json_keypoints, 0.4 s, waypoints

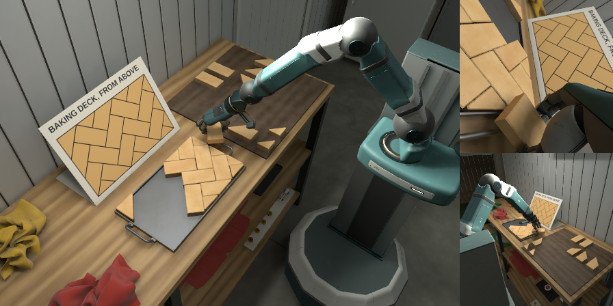R 317 -556 69, -20 -22 -95, 73 -69 0, 47, tips 16 15 124, 20 77 125, 4 78 125. Base. Camera 1088 93 1114, -52 -39 -76, -62 78 3
{"arm": {"points": [341.5, -529.4, 183.3, 292.4, -532.5, 68.8, 341.4, -578.9, 68.9], "thumb": [15.5, 15.1, 124.3], "index": [20.5, 77.4, 125.3], "middle": [3.8, 77.7, 124.9]}, "base": [0.0, 0.0, 0.000]}

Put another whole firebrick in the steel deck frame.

{"arm": {"points": [362.3, -497.8, 183.3, 318.9, -507.8, 68.8, 359.3, -542.4, 68.8], "thumb": [16.3, 39.2, 119.4], "index": [20.1, 61.1, 122.4], "middle": [4.1, 68.7, 122.9]}, "base": [-0.1, 0.0, 0.000]}
